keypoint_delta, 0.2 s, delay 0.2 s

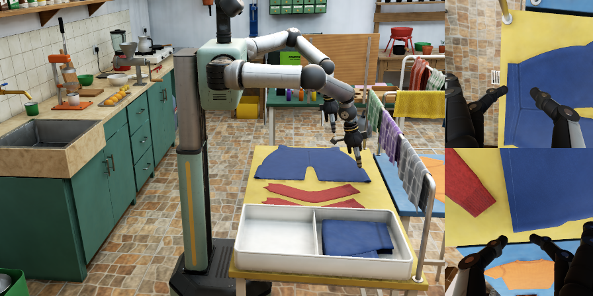R 567 776 1708, 26 96 -5, 16 1 99, 37, tips 0 -28 145, 23 102 130, 0 26 146, -23 102 129. L 536 738 2052, 16 99 -3, -15 0 -99, 38, tips 0 29 145, 23 -101 131, 0 -27 147, -23 -101 131. Base. Camera 869, -1 37 93, 100 4 0

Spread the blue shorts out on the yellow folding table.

R531532508501499504499499495t500500500i500501499m500500500r500500500 L520558506501499504499500495t500500500i500497497m500500499r500497497 B500500500
